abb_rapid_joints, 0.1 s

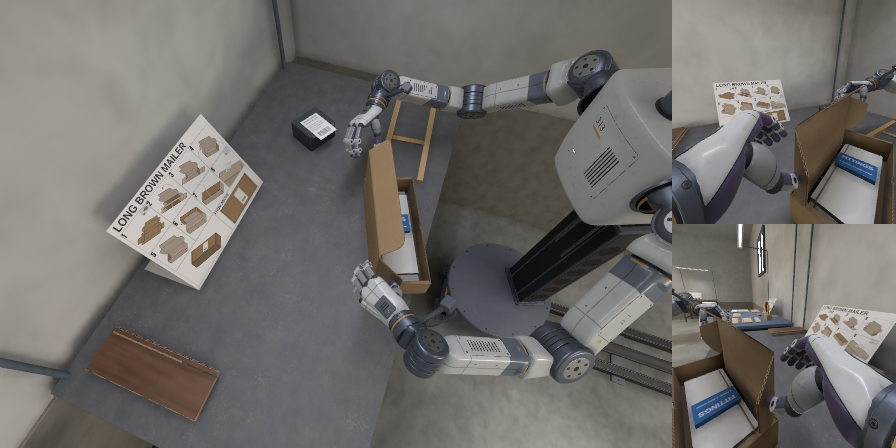R joints 39 31 -15 77 95 -66 -19, 642 -177 194, -5 73 -68, 80 43 41, 59, tips 15 10 125, 21 83 126, 4 84 125, -13 84 121, -27 87 109. L joints 40 32 -13 72 99 -71 -24, 644 211 194, -7 -74 -67, -79 45 -41, 59, tips 14 -10 124, 21 -84 125, 4 -83 125, -13 -84 122, -27 -86 109. Torso joints 697. Base. Camera 757 527 982, -1 -50 -86, -100 4 0
T_ROB_R: MoveAbsJ [38.8,30.8,-14.8,77.4,95.3,-66.4,-18.6], vmax, fine, tool0;
T_ROB_R: g_MoveTo 58.7;
T_ROB_R: Set_thumb [14.8,9.7,124.6];
T_ROB_R: Set_index [20.9,83.3,125.5];
T_ROB_R: Set_middle [3.9,83.7,125.5];
T_ROB_R: Set_ring [-12.6,84.4,121.4];
T_ROB_R: Set_little [-27.3,86.7,109.2];
T_ROB_L: MoveAbsJ [40.4,32.5,-13.5,71.9,99.3,-70.6,-23.5], vmax, fine, tool0;
T_ROB_L: g_MoveTo 58.8;
T_ROB_L: Set_thumb [14.4,-9.9,124.2];
T_ROB_L: Set_index [20.6,-84.0,125.4];
T_ROB_L: Set_middle [3.7,-83.4,125.1];
T_ROB_L: Set_ring [-12.7,-83.7,121.9];
T_ROB_L: Set_little [-27.2,-85.8,109.4];
Set_torso [697.3];
Set_base [0.0,0.0,0.0];

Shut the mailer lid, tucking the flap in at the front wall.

T_ROB_R: MoveAbsJ [35.7,30.6,-14.7,82.8,94.2,-63.9,-16.6], vmax, fine, tool0;
T_ROB_R: g_MoveTo 58.3;
T_ROB_R: Set_thumb [15.2,9.8,124.6];
T_ROB_R: Set_index [20.9,83.4,125.6];
T_ROB_R: Set_ring [-12.5,84.6,121.4];
T_ROB_R: Set_little [-27.3,85.9,108.9];
T_ROB_L: MoveAbsJ [36.9,32.6,-12.9,78.1,98.5,-68.0,-21.7], vmax, fine, tool0;
T_ROB_L: g_MoveTo 58.3;
T_ROB_L: Set_thumb [14.6,-9.9,124.2];
T_ROB_L: Set_index [20.5,-84.1,125.4];
T_ROB_L: Set_middle [3.7,-83.3,124.9];
T_ROB_L: Set_ring [-12.6,-83.6,121.9];
T_ROB_L: Set_little [-27.3,-86.0,109.4];
